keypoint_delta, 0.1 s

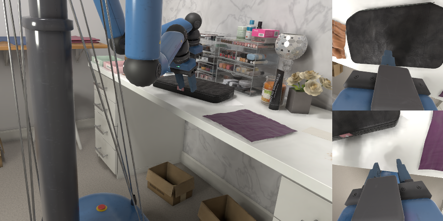R 102 288 1152, 28 91 31, 75 0 -66, 50. L 134 255 1387, 8 94 32, 59 22 -78, 0. Base. Camera 1126, 2 32 95, 100 -6 0

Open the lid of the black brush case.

R498504499500501502500501502 L530499508503505480495507485 B500500500
